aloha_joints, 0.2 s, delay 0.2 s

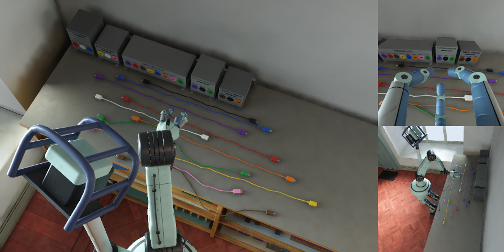R joints -30 26 135 32 -61 108, 509 174 1007, 93 1 -36, -16 -88 -44, 33, tips 0 -24 147, 21 12 146, -21 12 146. Torso joints 286. Base. Camera -193 -153 2512, 40 16 -90, 37 -93 0
[-0.517, 0.459, 2.364, 0.566, -1.058, 1.891, 0.23, 0.000, -0.024, 0.147, 0.021, 0.012, 0.146, -0.021, 0.012, 0.146, 0.286, 0.000, 0.000, 0.000]

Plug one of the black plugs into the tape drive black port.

[-0.523, 0.466, 2.367, 0.584, -1.082, 1.927, 0.23, 0.000, -0.024, 0.147, 0.022, 0.012, 0.146, -0.022, 0.012, 0.146, 0.286, 0.000, 0.000, 0.000]
